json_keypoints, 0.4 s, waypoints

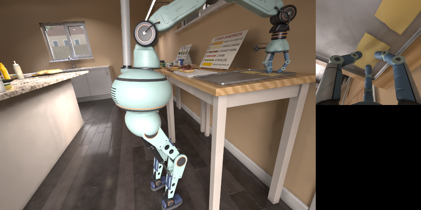R 527 -350 907, 0 1 -100, 96 -27 0, 36, tips 0 -26 147, 22 13 146, -22 13 147. Base. Camera -360 -747 1028, 42 85 -32, 88 -46 -9
{"arm": {"points": [527.6, -350.6, 1026.7, 500.4, -342.5, 906.8, 554.1, -357.4, 906.6], "thumb": [0.0, -26.0, 146.7], "index": [22.3, 12.6, 146.4], "middle": [-22.4, 13.0, 146.6]}, "base": [0.0, 0.0, 0.000]}

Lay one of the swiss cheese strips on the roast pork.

{"arm": {"points": [527.1, -350.4, 1011.6, 500.1, -342.7, 891.7, 554.3, -357.8, 891.6], "thumb": [0.0, -26.3, 146.7], "index": [22.6, 12.7, 146.5], "middle": [-22.7, 13.5, 146.5]}, "base": [-0.1, 0.3, 0.000]}
